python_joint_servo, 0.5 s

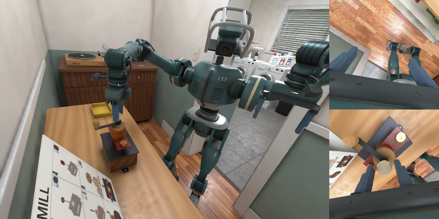R joints 117 20 -119 59 -59 88 89, 583 -178 216, 0 -1 -100, -84 -54 1, 43. L joints -11 127 34 108 131 -95 35, 357 312 316, 0 0 -100, 0 -100 0, 110. Torso joints 373. Base. Camera 912 220 529, -76 -45 -47, -56 82 13
right.servo_j([2.039, 0.352, -2.076, 1.026, -1.032, 1.543, 1.555])
right.gripper.move(0.043)
left.servo_j([-0.194, 2.216, 0.595, 1.890, 2.278, -1.652, 0.610])
left.gripper.move(0.110)
torso.move(0.373)
base.move(0.000, 0.000, 0.000)

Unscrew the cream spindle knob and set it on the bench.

right.servo_j([2.040, 0.353, -2.072, 1.025, -1.035, 1.544, 1.457])
right.gripper.move(0.018)
left.servo_j([-0.194, 2.217, 0.596, 1.886, 2.280, -1.654, 0.608])
torso.move(0.372)
